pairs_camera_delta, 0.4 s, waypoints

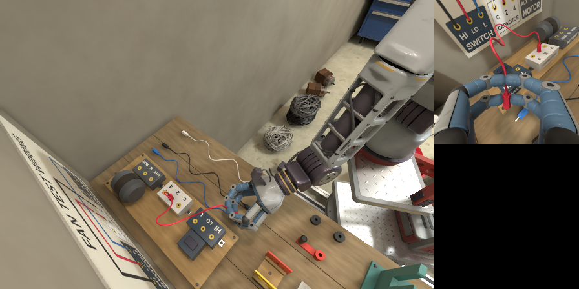R 31 180 546, -83 52 20, -18 -58 79, 0, tips 19 -7 129, 18 5 130, -18 12 129, -18 -13 129. Base. Camera 655, -5 -59 -80

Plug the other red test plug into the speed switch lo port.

position x=-47 y=+5 z=-11 rotation rx=+7.3 ry=-16.5 rz=+12.0 grip=+1 thumb thumb_x=+0 thumb_y=+6 thumb_z=-3 index index_x=+0 index_y=-10 index_z=-6 middle middle_x=+0 middle_y=-9 middle_z=-4 ring ring_x=+0 ring_y=+9 ring_z=-5 | base forward=+0 left=+0 turn_left=+0.0
